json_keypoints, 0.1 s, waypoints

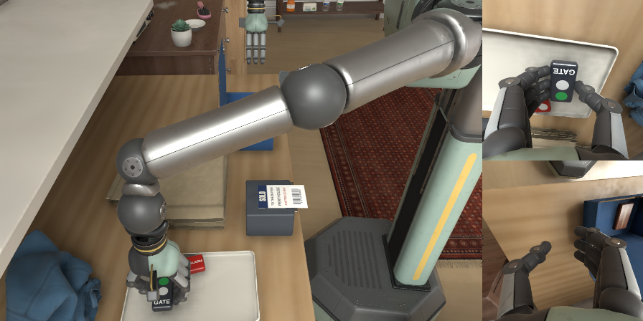R 499 -287 146, -2 26 -97, -9 96 26, 36, tips 0 -28 145, 23 27 147, 0 26 147, -23 26 147. L 604 568 37, 0 0 -100, 98 21 0, 36, tips 0 27 145, 23 -26 147, 0 -27 147, -23 -27 147. Base. Camera 387 973 721, 10 -76 -64, -99 -12 -1
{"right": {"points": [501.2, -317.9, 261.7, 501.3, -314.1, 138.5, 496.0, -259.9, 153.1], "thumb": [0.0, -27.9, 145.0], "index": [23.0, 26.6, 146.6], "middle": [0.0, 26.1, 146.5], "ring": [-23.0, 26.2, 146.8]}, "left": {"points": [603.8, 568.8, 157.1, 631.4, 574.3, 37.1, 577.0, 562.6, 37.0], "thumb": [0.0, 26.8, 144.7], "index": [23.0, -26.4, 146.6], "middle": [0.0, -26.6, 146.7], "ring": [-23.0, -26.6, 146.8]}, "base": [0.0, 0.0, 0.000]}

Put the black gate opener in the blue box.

{"right": {"points": [500.9, -317.1, 262.2, 501.0, -313.7, 139.1, 495.2, -259.9, 153.3], "thumb": [0.0, -28.2, 145.0], "index": [23.0, 25.9, 146.5], "middle": [0.0, 26.3, 146.5], "ring": [-23.0, 26.3, 146.7]}, "left": {"points": [593.3, 567.0, 181.7, 614.4, 571.2, 61.8, 574.1, 562.6, 61.5], "thumb": [0.0, 17.9, 142.5], "index": [23.0, -22.3, 145.7], "middle": [0.0, -22.5, 145.9], "ring": [-23.0, -20.7, 145.7]}, "base": [0.2, 0.0, 0.000]}
